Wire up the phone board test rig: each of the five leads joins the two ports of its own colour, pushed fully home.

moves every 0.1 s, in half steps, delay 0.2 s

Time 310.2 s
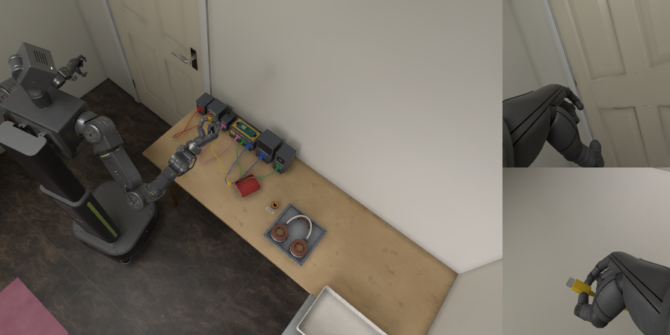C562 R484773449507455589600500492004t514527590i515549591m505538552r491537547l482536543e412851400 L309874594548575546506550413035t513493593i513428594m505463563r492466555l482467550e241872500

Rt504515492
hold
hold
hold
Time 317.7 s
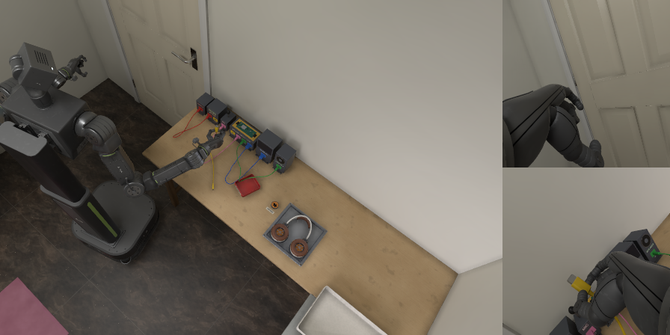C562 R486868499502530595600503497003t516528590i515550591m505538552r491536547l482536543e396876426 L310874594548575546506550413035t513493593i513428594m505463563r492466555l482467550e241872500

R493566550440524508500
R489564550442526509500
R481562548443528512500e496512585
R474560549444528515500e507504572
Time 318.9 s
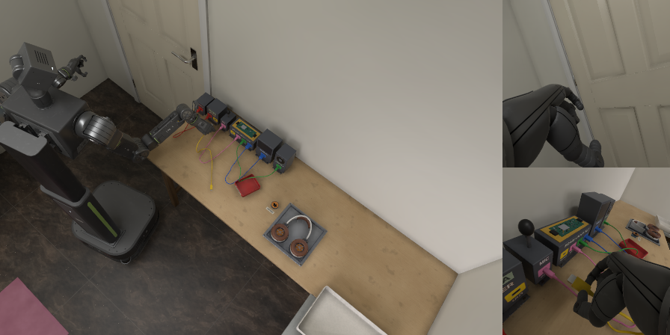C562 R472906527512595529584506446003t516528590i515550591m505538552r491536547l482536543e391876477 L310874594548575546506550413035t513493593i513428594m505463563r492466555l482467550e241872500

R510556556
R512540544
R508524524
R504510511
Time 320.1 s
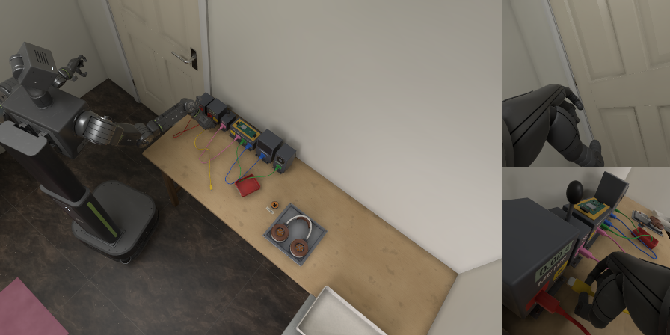C562 R473919540511596526581506442004t514527590i515549591m505538551r491537546l481536542e396870487 L310874594548575546506550413035t513493593i513428594m505463563r492466555l482467550e241872500

hold
hold
hold
hold
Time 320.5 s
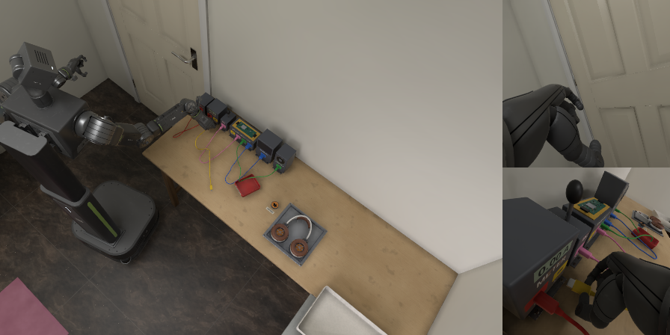C562 R474919540511596526581506442004t513527590i515549591m505538552r491537547l481536542e396870487 L310874594548575546506550413035t513493593i513428594m505463563r492466555l482467550e241872500

hold
R503496499504504502500
R506494501508508502500
R509494504511510501500
R510496507511510501500
R508498506511512501500
R506498505511512501500
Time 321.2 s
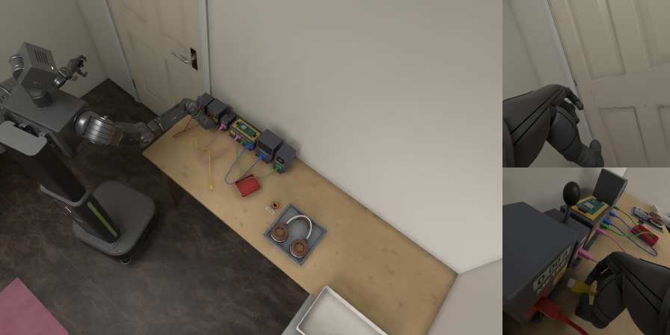C562 R475918541512595530578510438004t513527590i515549591m505538552r491537547l481536542e397869488 L310874594548575546506550413035t513493593i513428594m505463563r492466555l482467550e241872500

R503498504509508500500
Rt503514493m500500501
R500500500
hold
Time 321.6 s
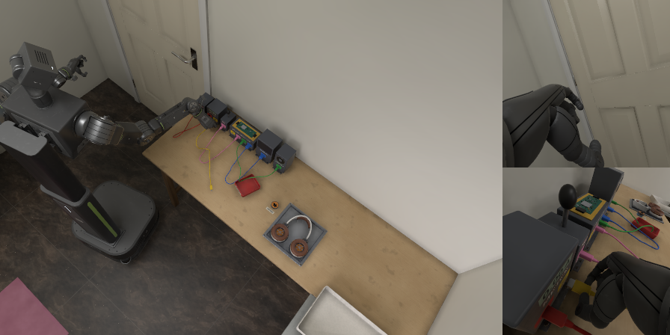C562 R476918542514593534575513435004t513527590i515549591m505538552r491537547l481536542e397868489 L310874594548575546506550413035t513493593i513428594m505463563r492466555l482467550e241872500

hold
hold
hold
hold
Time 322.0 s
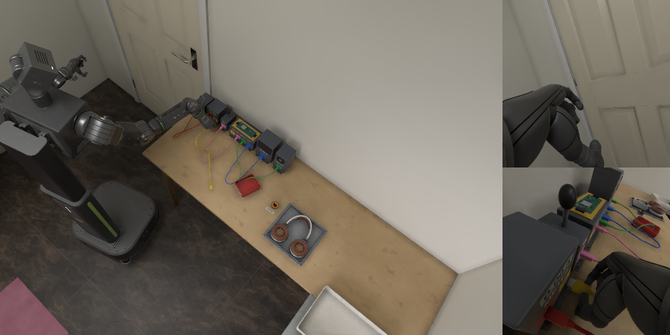C562 R476918542514593534575513435004t514527590i515549591m505538553r491537547l481536542e397868489 L310874594548575546506550413035t513493593i513428594m505463563r492466555l482467550e241872500

R501498498503500504500
R502498501503500508500
R504498502505500509500
R503498504505500509500
R503498504504500506500
hold
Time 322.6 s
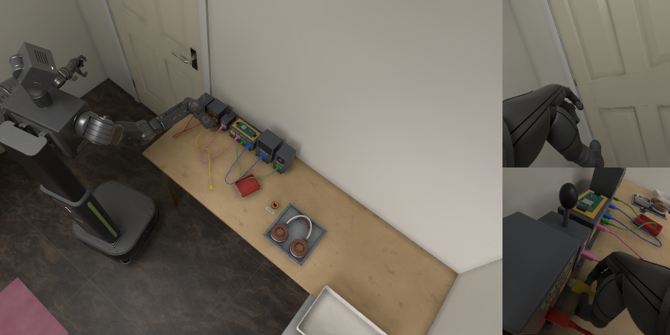C562 R476918542510593536574517435004t514527590i515549591m505538553r491537547l481536542e399867490 L310874594548575546506550413035t513493593i513428594m505463563r492466555l482467550e241872500

R502498501
R504498502
Rt503514492
R504498502t504516491i503487492
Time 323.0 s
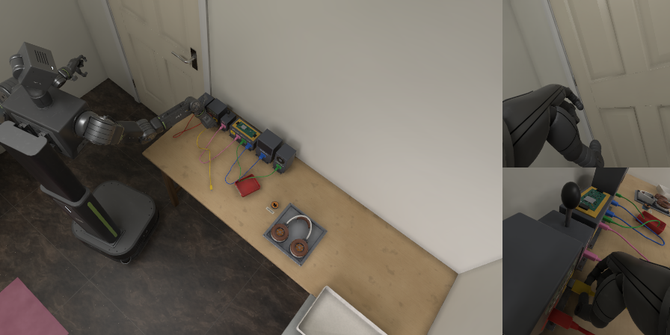C562 R477918543508593537574520435004t513527590i515549591m505538553r491537547l481536542e400866491 L310874594548575546506550413035t513493593i513428594m505463563r492466555l482467550e241872500

Rt505519489i504484490
Rt505521486i504482487
R502498501t505524484i505480485
Rt505526481i505478482
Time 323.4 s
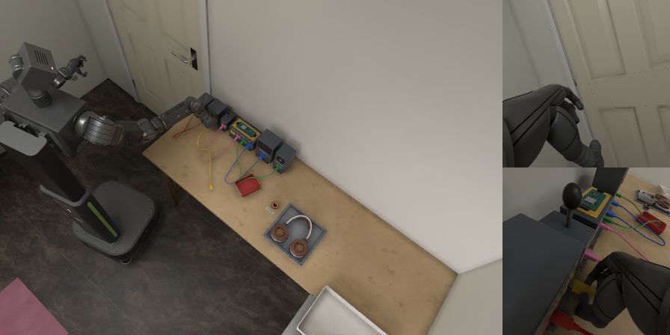C562 R477918543508593537574520435004t514527590i515549591m505538553r491537547l481536542e400866491 L310874594548575546506550413035t513493593i513428594m505463563r492466555l482467550e241872500

Rt506528479i507476480
Ri506476480
hold
Rt506527478
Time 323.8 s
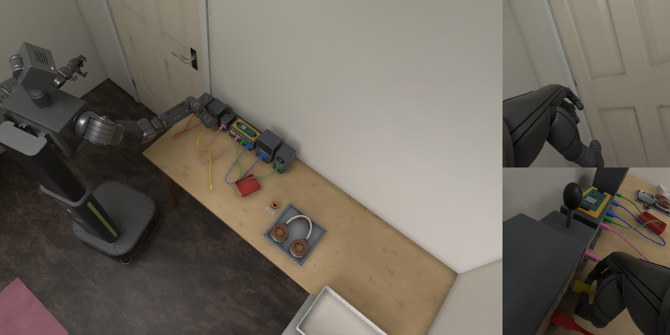C562 R477918544508593537574520435004t514528590i515549591m505538553r491537547l481536542e400866491 L310874594548575546506550413035t513493593i513428594m505463563r492466555l482467550e241872500

R502496501
R503496504
hold
R505496504
R506498505
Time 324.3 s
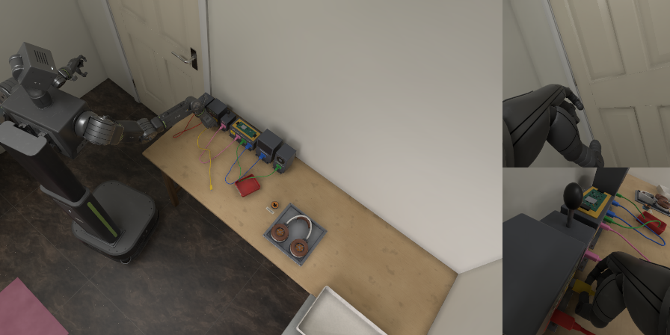C562 R477918544508593537574520435003t514528590i515550591m505538553r491537547l481536542e400866491 L310874594548575546506550413035t513493593i513428594m505463563r492466555l482467550e241872500

hold
R506498505
R506498505
R505498507
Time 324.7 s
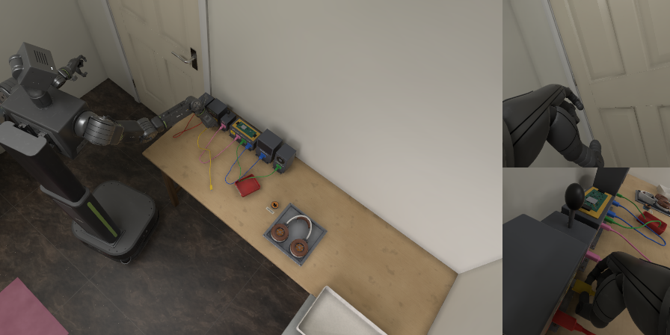C562 R477918544508593537574520435003t513528590i515550591m505538553r491537547l481536542e401865491 L310874594548575546506550413035t513493593i513428594m505463563r492466555l482467550e241872500

R507496508
R507496508
R507498508
R507498508
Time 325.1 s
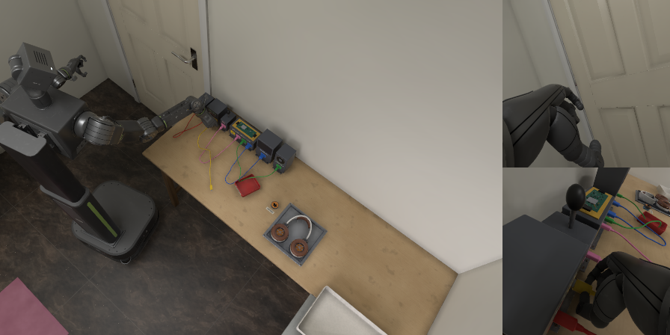C562 R478918544508593537574520435003t513528590i515550591m505538553r491537547l481536542e402864492 L310874594548575546506550413035t513493593i513428594m505463563r492466555l482467550e241872500

hold
hold
hold
hold
R505498504
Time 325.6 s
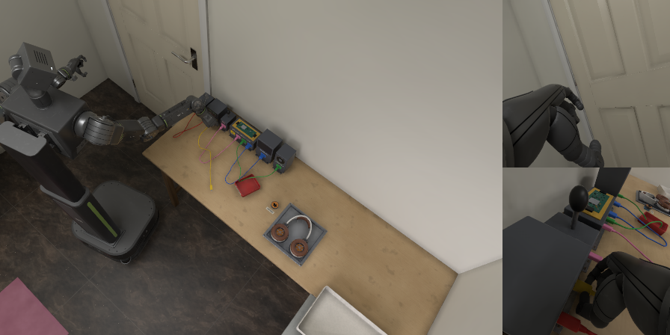C562 R478918545508593537574520435003t513528590i515550591m505538553r491537547l481536542e402864492 L310874594548575546506550413035t513493593i513428594m505463563r492466555l482467550e241872500

R506498505
R507498508
hold
R509498509
hold
R509498509t506526480i506475479
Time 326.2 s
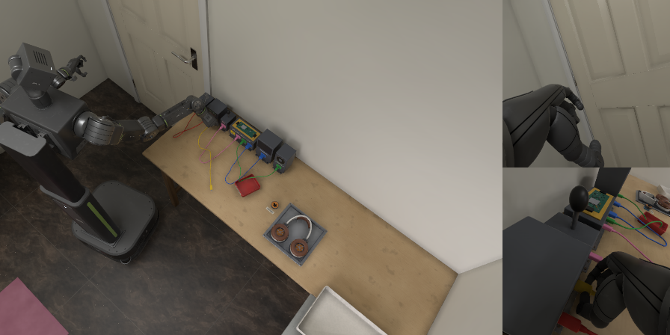C562 R478918545508593537574520435003t513529590i515550591m505538553r491537547l481536542e403863493 L310874594548575546506550413035t513493593i513428594m505463563r492466555l482467550e241872500

hold
hold
hold
R505500507
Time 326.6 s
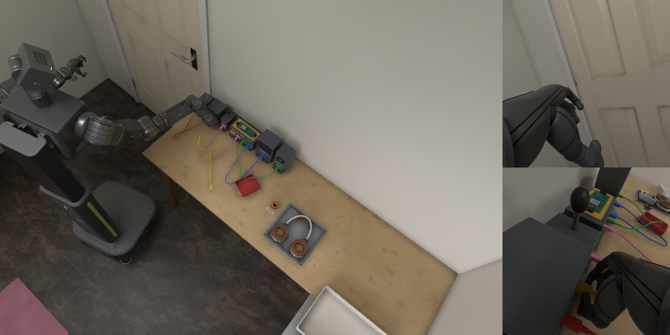C562 R478918546508593537573520435003t511529590i515550591m505538553r491537547l481536542e403863493 L310874594548575546506550413035t513493593i513428594m505463563r492466555l482467550e241872500

hold
hold
hold
hold
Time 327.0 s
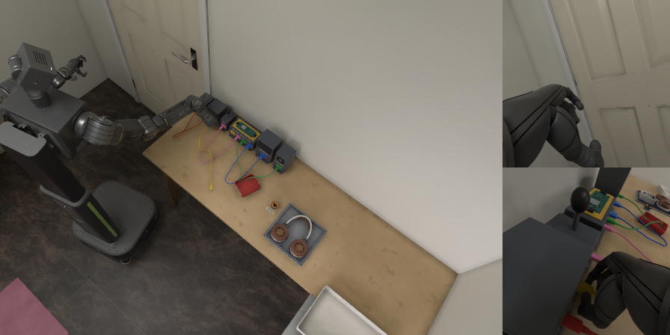C562 R478918546508593537573520435003t511529590i515550591m505538553r491537547l481536542e403863493 L310874594548575546506550413035t513493593i513428594m505463563r492466555l482467550e241872500

hold
hold
R503500504t507523484i505477483
R500498500t503511494i502489494
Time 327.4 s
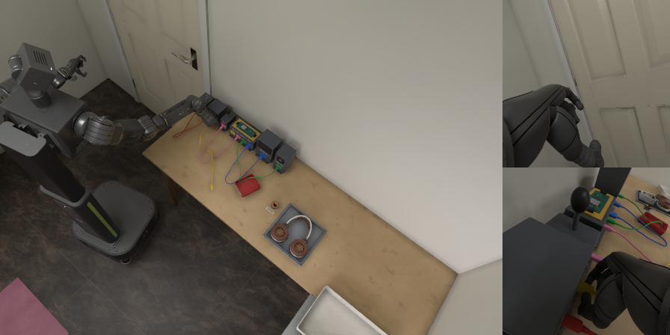C562 R478918546508593537573520435003t511529590i515550591m505538553r491537547l481536542e403863493 L310874594548575546506550413035t513493593i513428594m505463563r492466555l482467550e241872500

R498500499t500499500i500499500
R497500496i500501500
R493500492502498492500t500498500i500501500
R487500485503498484500t500498500i500502500
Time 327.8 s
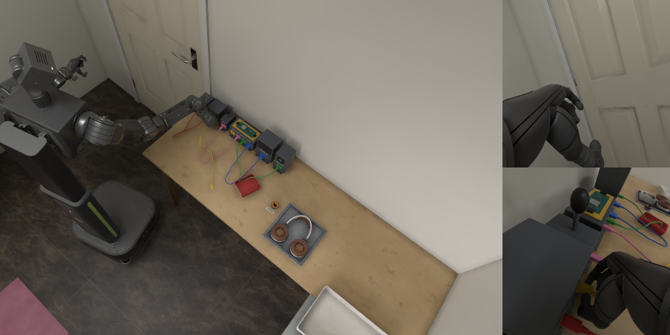C562 R478918545508592537574520435006t511527590i515552592m505538553r491537547l481536542e402864493 L310874594548575546506550413035t513493593i513428594m505463563r492466555l482467550e241872500

R484500479507498477500t500497500i500503500
R482500478507498477500
R488498483506498483500m500500501r500499501l500500501
Rt502500500i499500500m500499504r500498503l501498504
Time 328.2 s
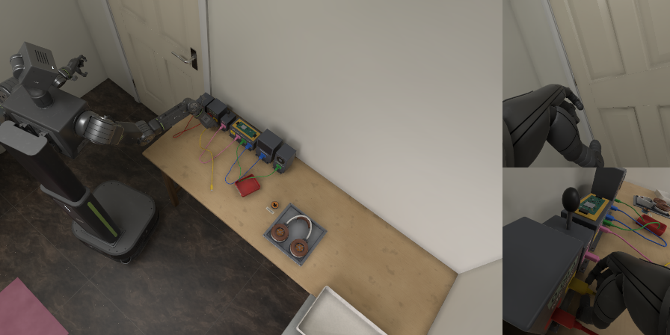C562 R476918543518590540576513437010t511524590i515555592m505538553r491537547l481536542e395870487 L310874594548575546506550413035t513493593i513428594m505463563r492466555l482467550e241872500

R499500497t503500500i500499500m500500505r500498505l500499502
Rt503501500m500500505r500499503l500499503
Rm500500504l500500503
R499498497t501502501i500497500m500499505r500499504l501499505
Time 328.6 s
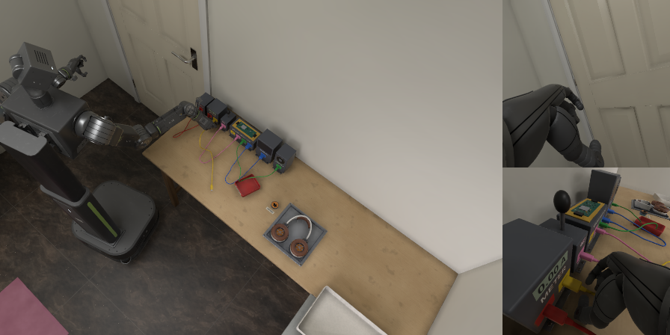C562 R476918542521588542577511437010t513524590i515554592m505538558r492535551l481534545e394871486 L310874594548575546506550413035t513493593i513428594m505463563r492466555l482467550e241872500

Rt501504500i501495500
R502496496i501495500l501499502
Rt500503500i500495500
Rt500502500i500495500r500500501
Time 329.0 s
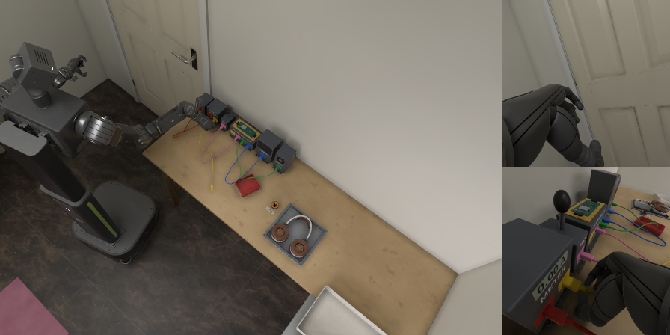C562 R476918542521588542577511437003t515528590i516549592m505537563r492534555l482533550e393871485 L310874594548575546506550413035t513493593i513428594m505463563r492466555l482467550e241872500

Rt500502500i500495500
Rt500503500i501495499
R501500503t500504500i501495499
R501500507t500504500i500497499
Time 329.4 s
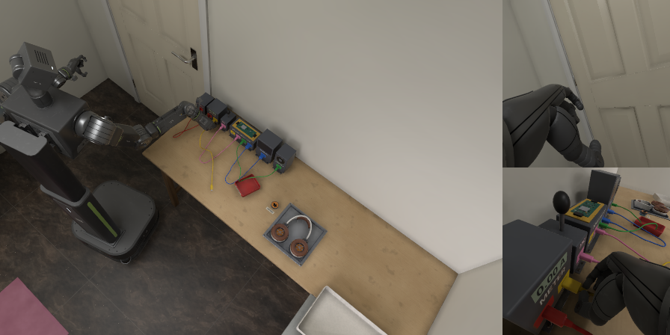C562 R476918542521588542577511437000t515530590i516544592m505537563r492534556l482533550e394871485 L310874594548575546506550413035t513493593i513428594m505463563r492466555l482467550e241872500

R504500511t501503498i501497498
R505500512t501505497i501493496m500500498r500500498l500500498
R508500515t502506497m500500497
R509498518500500500500i502492496r500500497
